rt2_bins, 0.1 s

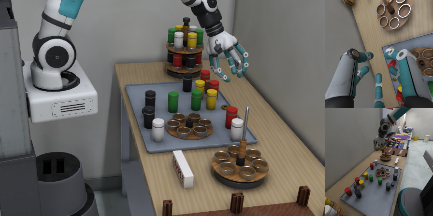R 638 -93 274, 35 -32 -88, -3 94 -35, 54, tips 0 -35 147, 33 -11 147, 21 28 147, -20 28 147, -33 -11 147. Base. Camera -131 -1327 873, 34 82 -46, 93 -37 3

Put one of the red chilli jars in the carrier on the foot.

0 133 145 123 131 129 128 168 128 128 128 128 128 128 128 128 128 128 128 128 128 128 128 128 128 128
